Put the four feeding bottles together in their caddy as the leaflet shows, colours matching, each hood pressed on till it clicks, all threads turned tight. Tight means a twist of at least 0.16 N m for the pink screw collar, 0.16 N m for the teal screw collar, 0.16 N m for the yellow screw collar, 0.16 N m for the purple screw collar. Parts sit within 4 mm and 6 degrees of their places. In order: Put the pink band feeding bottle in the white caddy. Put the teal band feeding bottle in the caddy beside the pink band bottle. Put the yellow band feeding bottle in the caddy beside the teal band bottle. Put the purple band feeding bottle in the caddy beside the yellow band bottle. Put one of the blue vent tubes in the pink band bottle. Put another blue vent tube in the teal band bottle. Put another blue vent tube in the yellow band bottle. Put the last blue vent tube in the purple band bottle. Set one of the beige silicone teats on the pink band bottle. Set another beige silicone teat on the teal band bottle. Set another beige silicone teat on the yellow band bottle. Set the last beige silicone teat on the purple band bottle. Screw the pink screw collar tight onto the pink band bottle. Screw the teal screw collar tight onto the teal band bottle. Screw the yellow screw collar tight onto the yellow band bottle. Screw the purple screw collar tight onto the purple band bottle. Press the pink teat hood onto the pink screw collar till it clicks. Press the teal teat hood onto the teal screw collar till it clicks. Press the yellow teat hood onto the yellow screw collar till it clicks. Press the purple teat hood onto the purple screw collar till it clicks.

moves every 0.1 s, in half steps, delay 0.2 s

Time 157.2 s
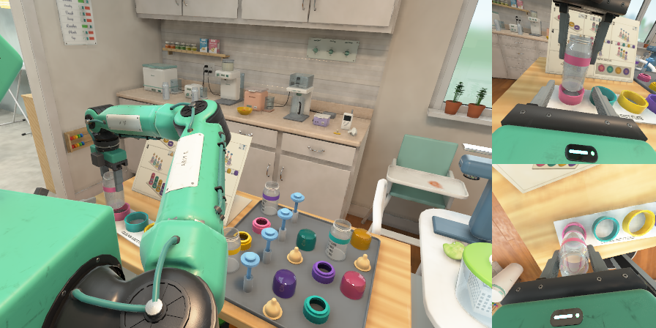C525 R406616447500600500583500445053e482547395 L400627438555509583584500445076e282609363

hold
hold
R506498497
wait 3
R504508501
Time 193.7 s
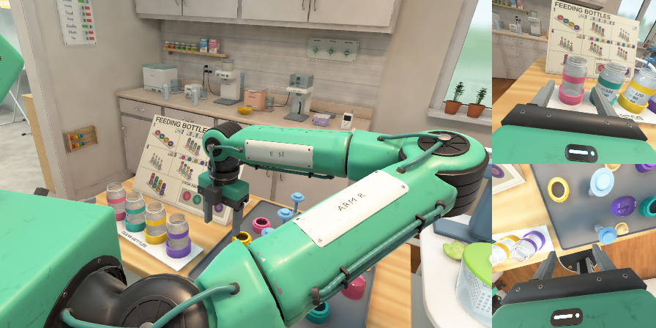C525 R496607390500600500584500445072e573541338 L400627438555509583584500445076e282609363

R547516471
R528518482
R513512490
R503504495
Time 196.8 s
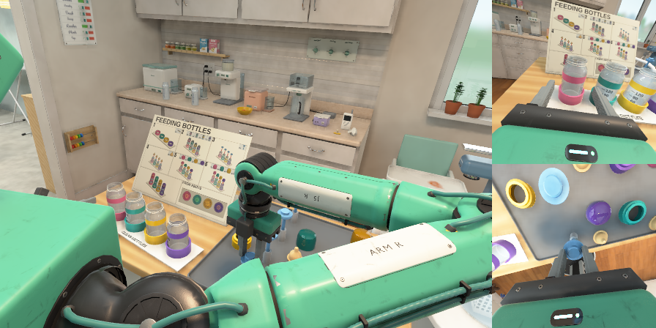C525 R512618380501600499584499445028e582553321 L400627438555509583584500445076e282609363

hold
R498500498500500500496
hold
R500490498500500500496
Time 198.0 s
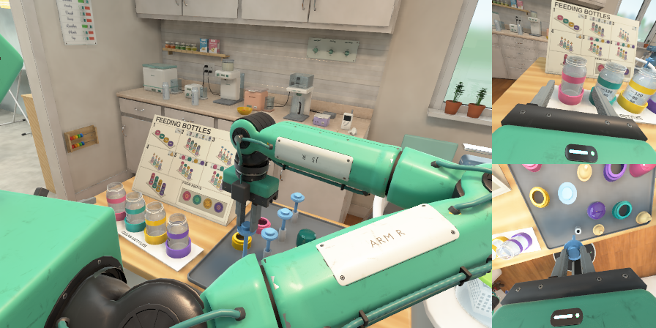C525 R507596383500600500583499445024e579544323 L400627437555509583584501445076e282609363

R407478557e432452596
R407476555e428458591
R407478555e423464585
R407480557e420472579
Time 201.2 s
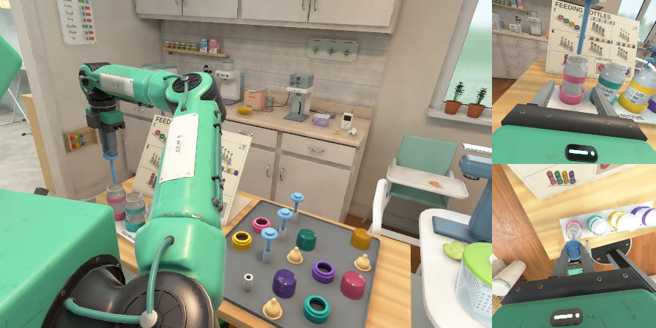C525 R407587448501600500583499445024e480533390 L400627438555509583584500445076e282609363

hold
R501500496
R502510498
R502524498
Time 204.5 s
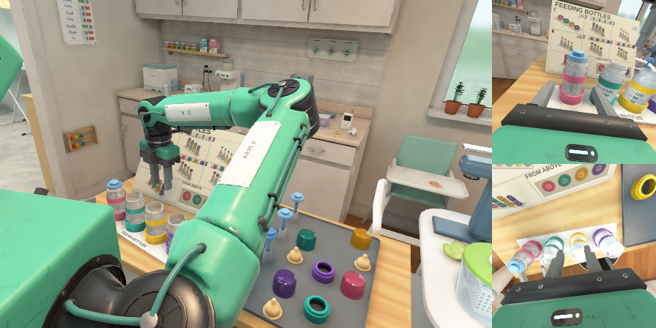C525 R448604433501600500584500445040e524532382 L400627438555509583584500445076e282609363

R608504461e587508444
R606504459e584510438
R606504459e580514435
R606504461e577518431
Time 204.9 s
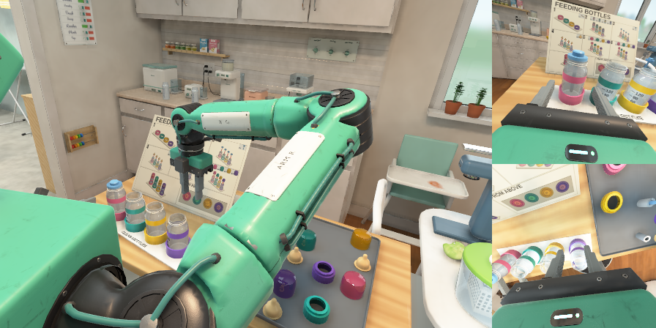C525 R474605423500600500584500445040e544533370 L400627438555509583584500445076e282609363

R604504462e571520430
R604504460e568522424
R604504460e564526421
R606504461e558528420
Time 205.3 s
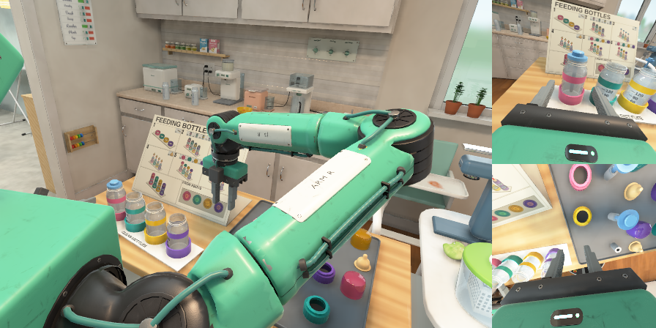C525 R496607415500600500584500445040e561536354 L400627438555509583584500445076e282609363

R598506464e550530425
R583512469e540530436
R561516476e526524454
R536516485
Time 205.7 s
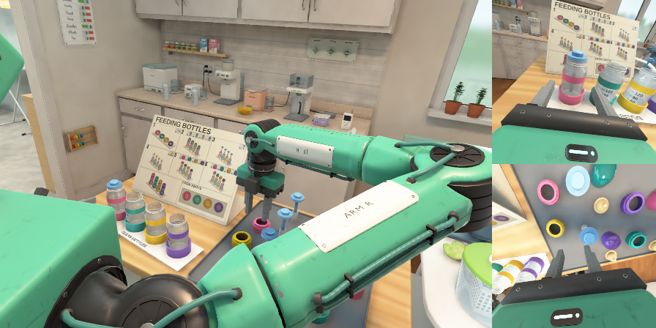C525 R515608407500600500584500445040e574542336 L400626438555509583584501445076e282609363

R517512494
hold
R500500498
hold
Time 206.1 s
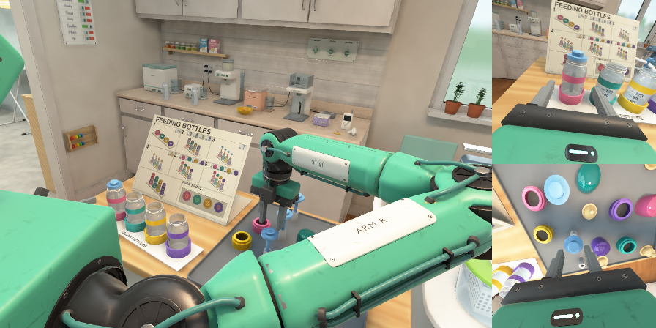C525 R525612404500600499584499445040e578547329 L400627438555509583584501445076e282609363

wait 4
R496498499
hold
hold
hold
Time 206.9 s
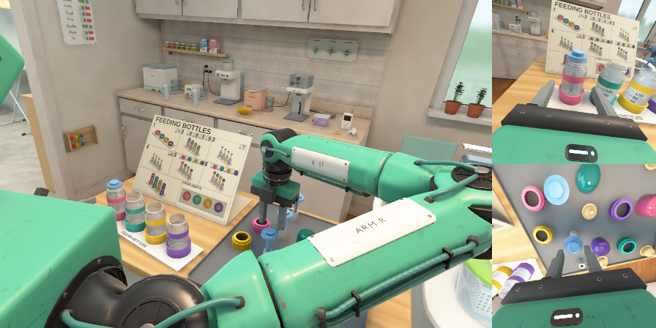C525 R525612404501600499584499445040e578546329 L400627438555509583584500445076e282609363

R500514498
R500526498
R500530498
R500524500
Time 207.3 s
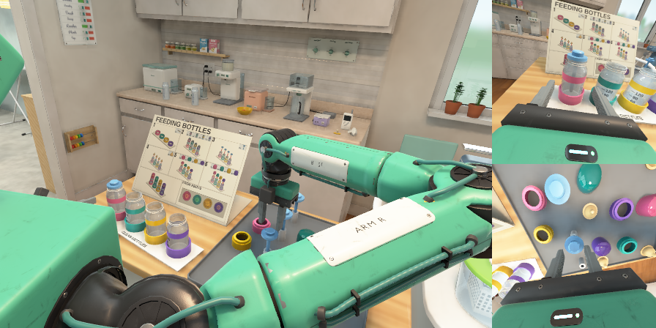C525 R524613404501600500584499445040e578547330 L400627438555509583584500445076e282609363

R500512498
hold
hold
R500498498
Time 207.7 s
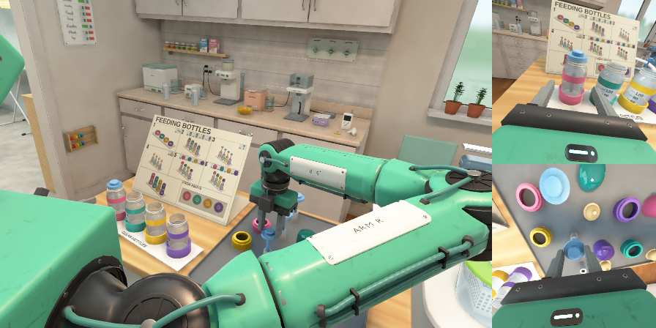C525 R525618404501600499584499445040e578549330 L400627438555509583584500445076e282609363

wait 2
R500500498500500502496
hold
R500498498500500500496
R500496498500500500496
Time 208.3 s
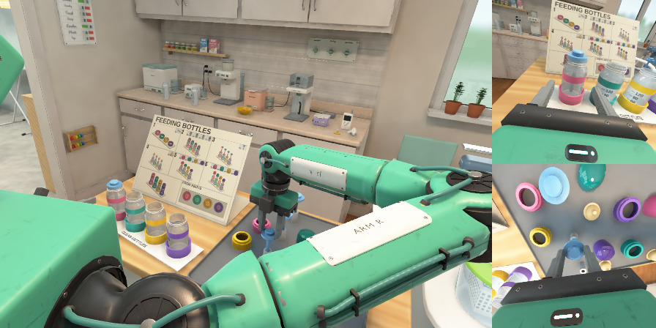C525 R525619404500600499584500445036e578549330 L400627438555509583584500445076e282609363

R498498498500500500496
R500498498500500500496
R500498498502500500496
R500498498502500500496
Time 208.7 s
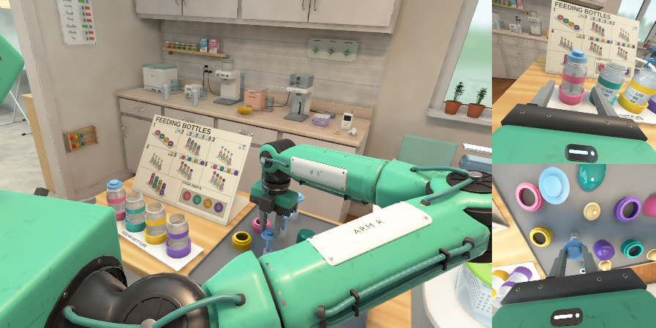C525 R525618404500600499584500445031e578549330 L400627438555509583584500445076e282609363

R500498498500500500496
R500498498500500500496
R500490498
R500476498500500500496
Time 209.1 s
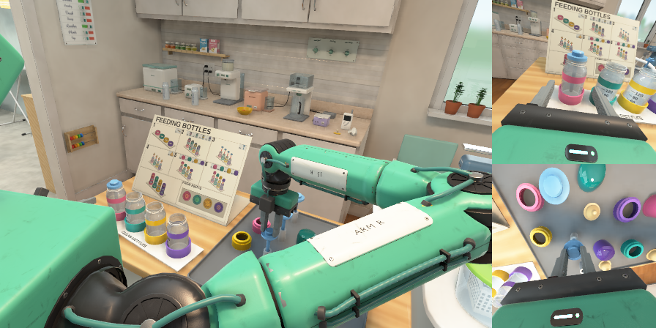C525 R525618404500600500584500445025e578549330 L400627438555509583584500445076e282609363

R500452498e494478501
R498426498
R488410502500500498505
R471414506
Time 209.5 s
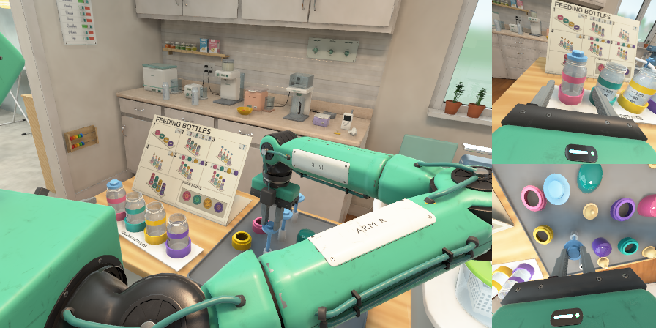C525 R525611404500600500584500445024e578547329 L400626438555509583584500445076e282609363

R446432515e469456541
R418458523e457452558
R403476527
R399484528
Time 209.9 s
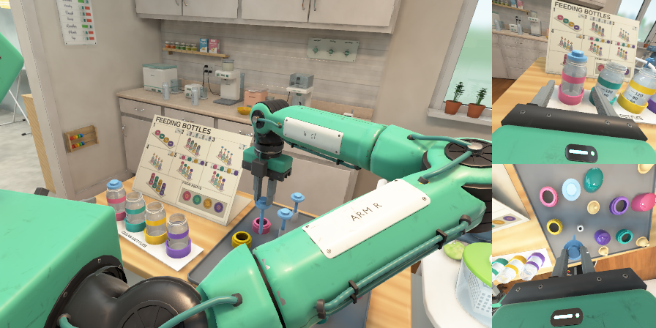C525 R516595407501600500584499445024e575539333 L400627438555509583584501445076e282609363

R399486528e441468573
R401486528e435466569
R401484528
R399484528
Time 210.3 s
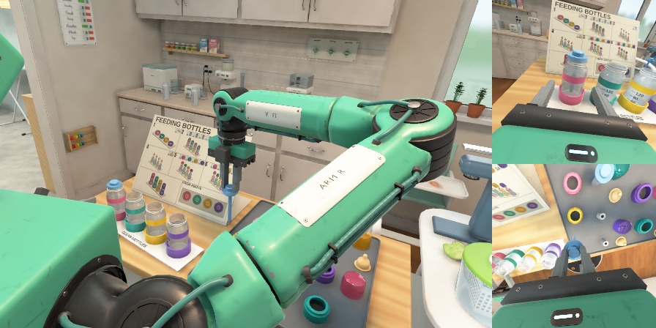C525 R495592414501600499584499445024e563531348 L400627438555509583584500445076e282609363

R401484528
R401484528e421480559
R401484528e416480554
R401484528e414486552
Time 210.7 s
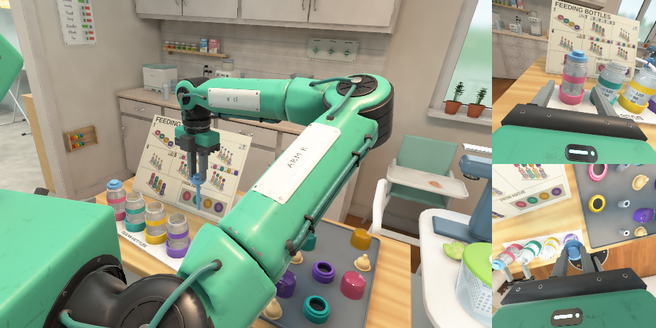C525 R473588421501600499584499445024e547526363 L400627438555509583584500445076e282609363

R401486528e414492548
R401486528e411496544
R403484527e409498541
R405484527e406500537
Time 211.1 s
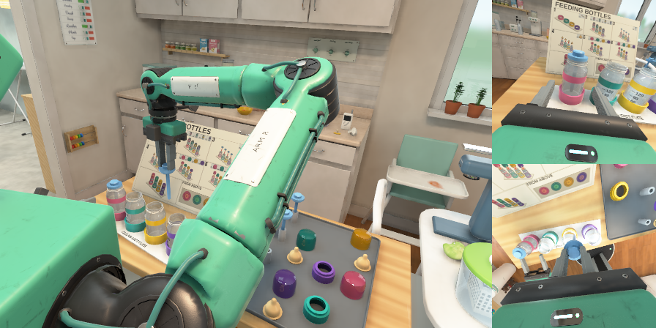C525 R454586427501600499584499445024e529522374 L400627438555509583584500445076e282609363

R412492524
R426504520
R450514515
R475518507
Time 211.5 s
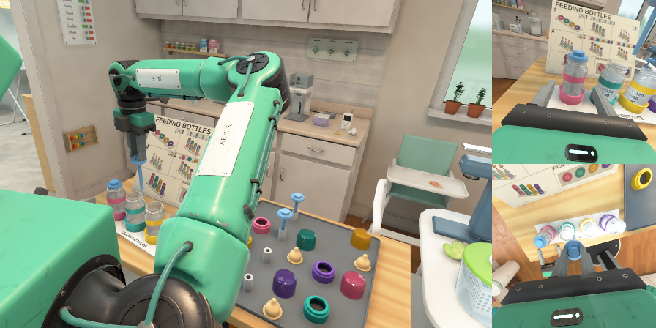C525 R431583434501600499584499445024e509522382 L399627438555509583584500445076e282609363

R492514501
R500506498
R501502496
hold
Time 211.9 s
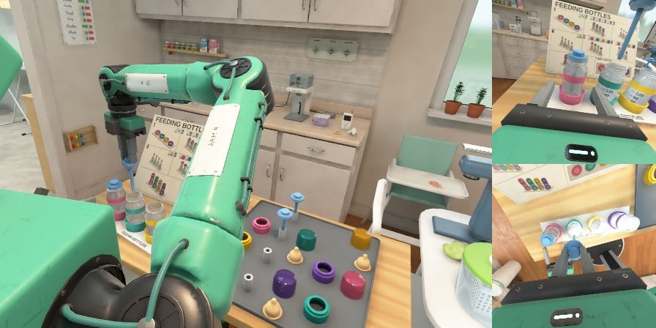C525 R425587436501600500584499445024e502524385 L400627438555509583584500445076e282609363

hold
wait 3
R504498497
R505498495
hold
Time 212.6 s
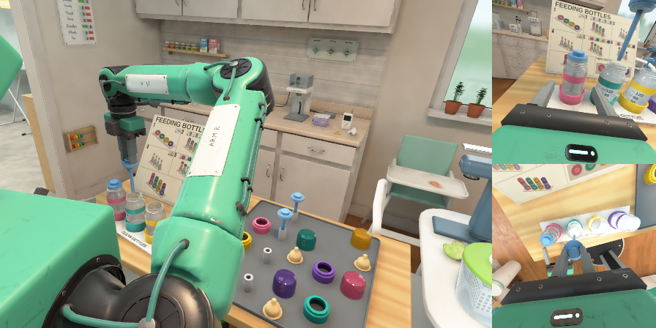C525 R425587436501600500584499445024e502524385 L400627438555509583584500445076e282609363

hold
hold
R502510498
R502526498
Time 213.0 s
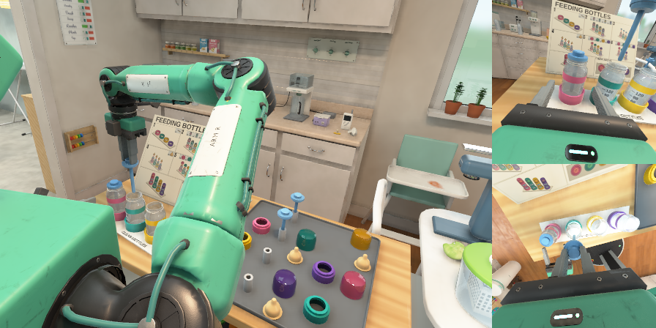C525 R426587435501600500584499445024e503524385 L400627438555509583584500445076e282609363

R501546496
R501562496e498524512
R501572496e498528514
R501570496e498534516
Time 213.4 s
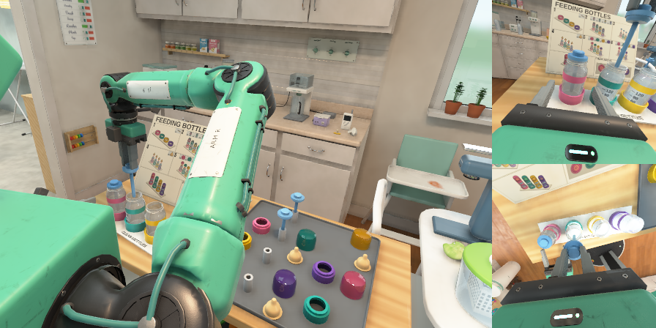C525 R425593435501600500584499445024e503527386 L400627438555509583584500445076e282609363

R503558495e500528512
R501542496
R502526498
R502518498
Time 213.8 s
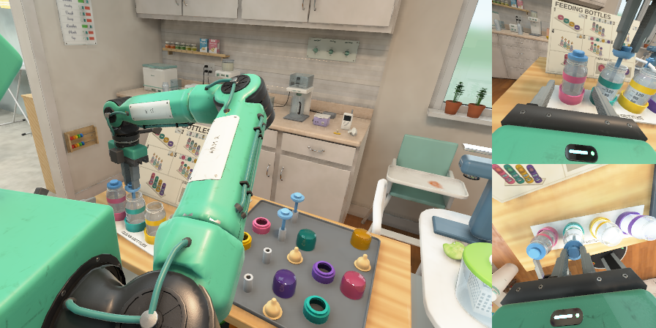C525 R425606435501600500584499445024e503532389 L400627438555509583584500445076e282609363

R502510498
R502504498
hold
hold
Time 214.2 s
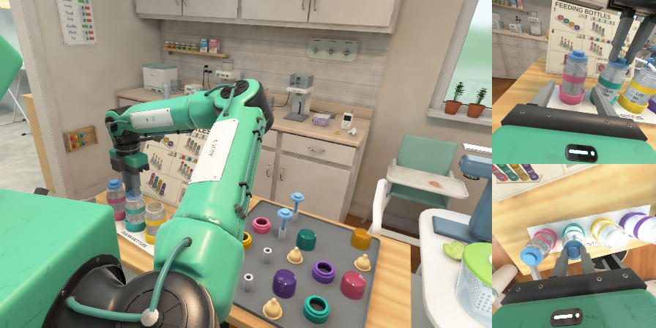C525 R426612435501600500584499445024e503535390 L400627438555509583584500445076e282609363

R502500498500500500516
hold
hold
hold
R501488496
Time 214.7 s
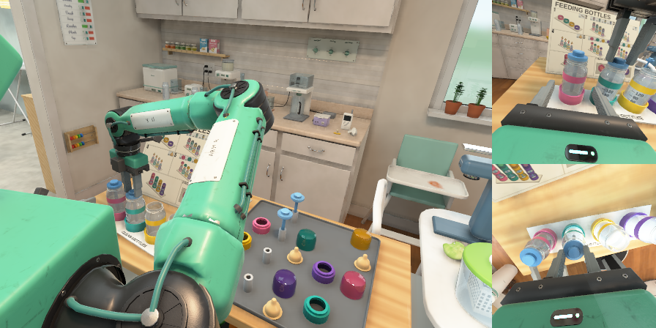C525 R426613435501600500584499445040e503535390 L400627438555509583584500445076e282609363

R504474497
R520458497
R548450496
R576460494
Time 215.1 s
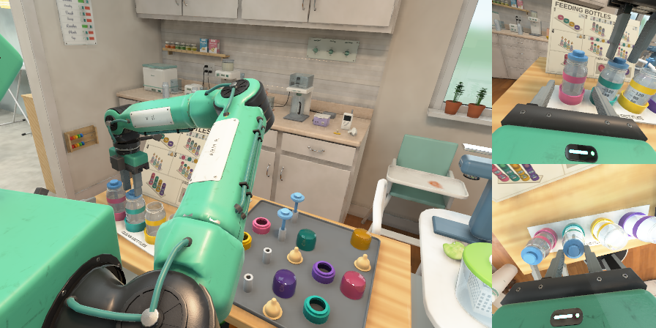C525 R426611435501600500584499445040e503534389 L400627438555509583584500445076e282609363

R598482493e577490473
R608498491e583498471
R610504491e585506468
R610504491e582508465
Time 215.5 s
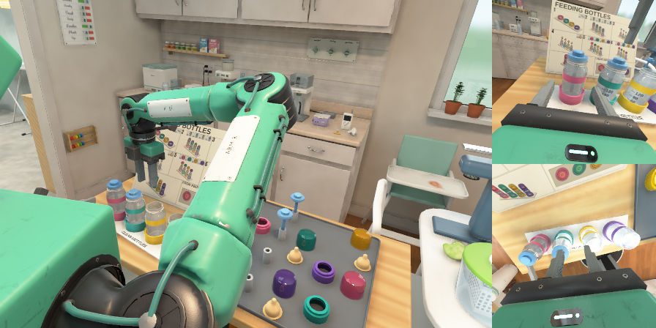C525 R440603434501600500584499445040e516530384 L400627438555509583584500445076e282609363

R610504493e579508461
R610504493e575512460
R610504493e573514458
R610504491e570516454
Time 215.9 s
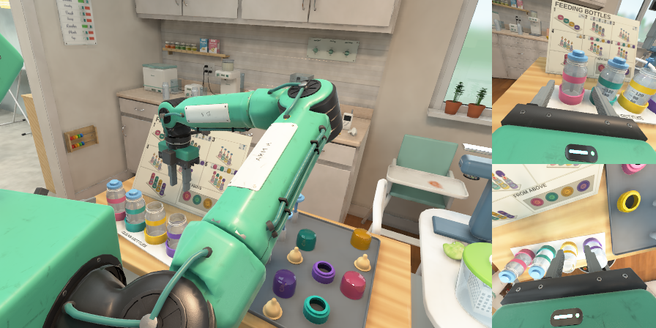C525 R464604433501600500584500445040e534531376 L400627438555509583584500445076e282609363

R610504491e566516453
R610504491e560516451
R610504493e556518452
R610504493e552522453
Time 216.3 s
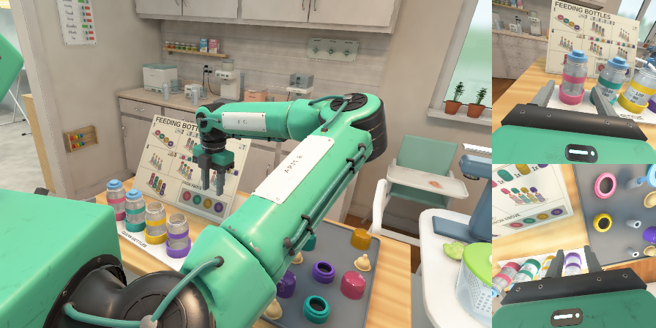C525 R487606431500600500584500445040e550534365 L400627438555509583584500445076e282609363

R610504493e548520453
R608504493e544522454
R606504494e538520456
R600508493e531518461
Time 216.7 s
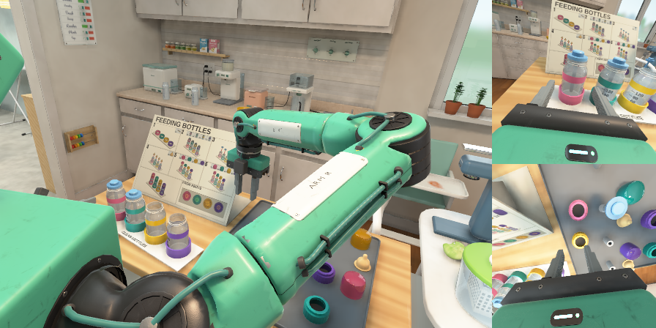C525 R511607430500600500584500445040e562538354 L400627438555509583584500445076e282609363

R586510494
R562514496
R538516497
R518514498
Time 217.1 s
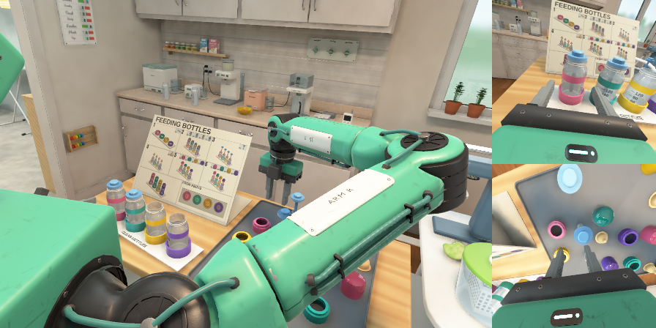C525 R532609428500600500584500445040e570542344 L400627438555509583584500445076e282609363

hold
hold
hold
hold
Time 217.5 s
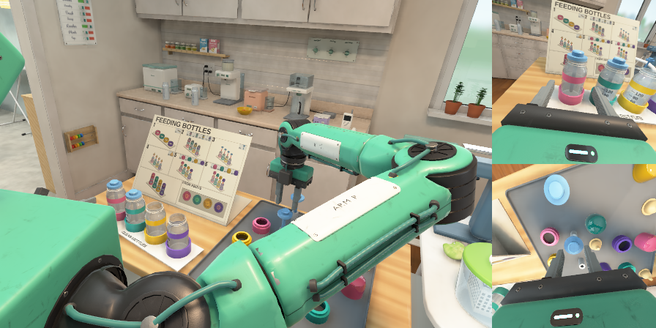C525 R538612428500600500584500445040e572544343 L400627438555509583584500445076e282609363

hold
hold
hold
R498498498
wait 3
R500512498
R500526498
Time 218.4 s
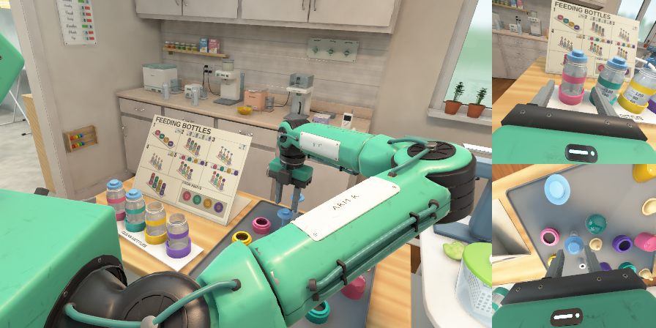C525 R538612428500600500584499445040e571544343 L400627438555509583584500445076e282609363

R502530498
R500524498
R500512498
R500502498
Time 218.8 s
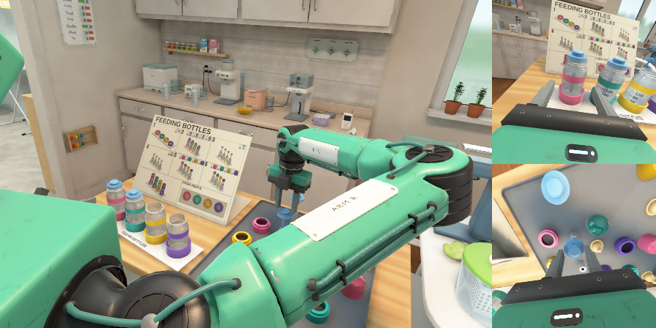C525 R538617428501600499584499445040e572546344 L400627438555509583584500445076e282609363

R500498498
hold
hold
R500498498500500502496
hold
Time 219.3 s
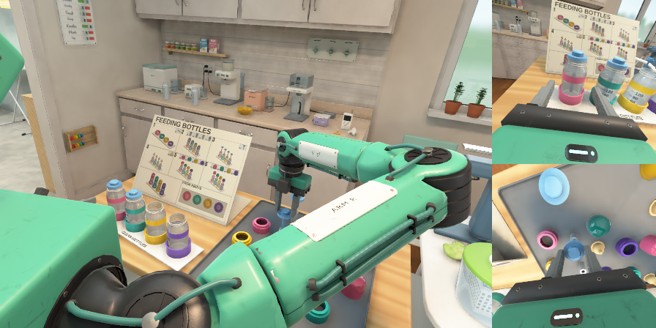C525 R538618428500600500584499445040e572547344 L400627438555509583584500445076e282609363

R500498498500500500496
hold
R500498498500500500496
hold
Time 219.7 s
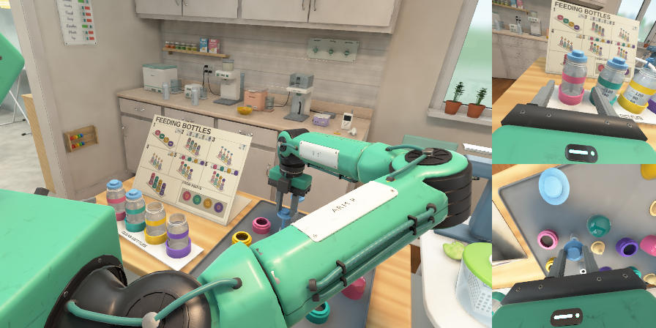C525 R538618428500600500584500445033e572547344 L400627438555509583584500445076e282609363

R500498498500500500496
hold
R500498498500500500496
hold
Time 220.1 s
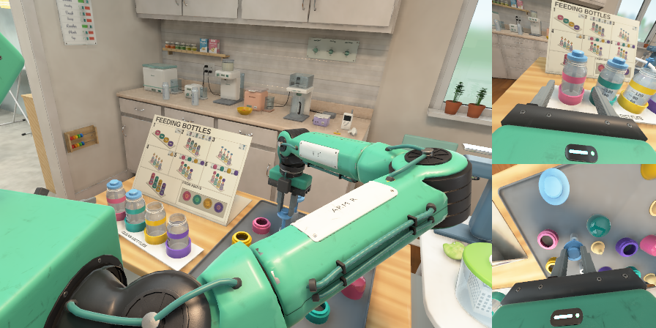C525 R538618429500600499584500445025e572547344 L400627438555509583584500445076e282609363

R499490496502500500496
R499476496
R498450498500500500505e494478499
R498424498e490468499
R488410498e488464500
